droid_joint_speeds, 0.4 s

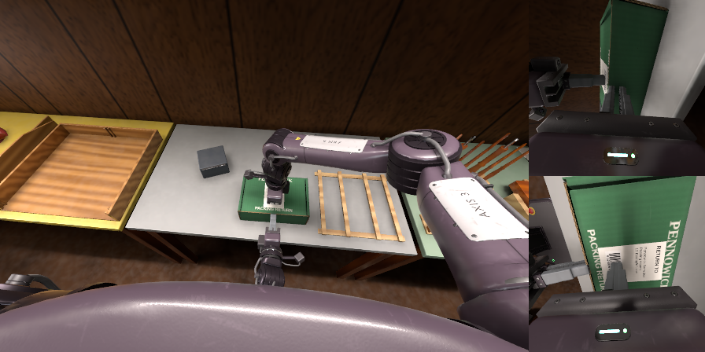R joints 78 6 -108 71 -67 -7 65, 483 2 95, 3 0 -100, 100 0 3, 0. L joints -1 8 -76 75 72 -9 -67, 415 1 71, 97 1 -25, -25 0 -97, 8. Torso joints 820. Base. Camera 126 6 760, 57 5 -82, 9 -100 0

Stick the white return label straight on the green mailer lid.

[-0.01, 0.04, 0.01, 0.13, -0.01, -0.06, 0.08, 1.00, 0.00, 0.00, 0.00, 0.00, 0.00, 0.00, 0.00, 0.92, 0.000, 0.000, 0.000, 0.000]
